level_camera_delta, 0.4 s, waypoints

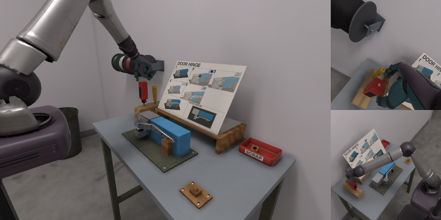R -131 169 983, -3 100 3, 81 1 58, 59, tips 16 10 124, 24 83 126, 7 84 126, -10 40 66, -22 39 59. Base. Camera 416, 0 35 94, 100 1 0

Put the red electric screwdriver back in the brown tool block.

R500489500500500500499t500500500i500500499m500500499r500500500l500500500 B500500500
